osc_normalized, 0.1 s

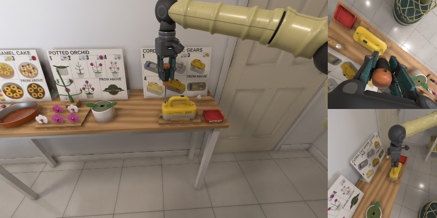R 715 94 252, 0 1 -100, -52 85 1, 30. Camera 136 13 513, 78 12 -61, 16 -99 0

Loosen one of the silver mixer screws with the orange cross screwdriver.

[0.002, 0.007, -0.004, 0.010, 0.013, -0.318, 0.62]
